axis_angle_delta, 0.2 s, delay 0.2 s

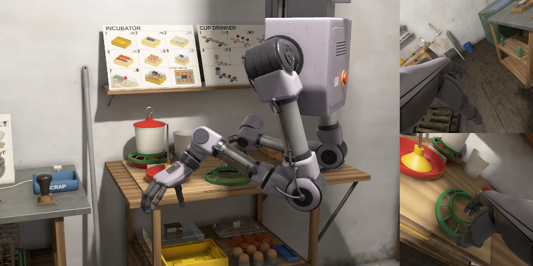R 376 -374 74, 1 -1 -100, 72 -69 2, 60, tips 15 9 124, 24 84 125, 5 85 125, -11 40 66, -27 38 59. L 350 226 125, 12 1 -99, -62 -78 -8, 96, tips 15 12 123, 26 -105 124, 5 -106 125, -16 -106 122, -40 -102 103. Base. Camera -378 1418 641, 44 -87 -21, -89 -45 0

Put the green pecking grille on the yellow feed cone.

right position: 0.0 0.0 -3.5; gripper: 5.7; thumb: 0.1 0.1 0.0; index: 0.0 -0.1 0.0; middle: 0.0 -0.1 0.0; ring: 0.0 0.0 0.1; little: 0.0 0.0 0.1
left position: 0.0 0.0 0.0
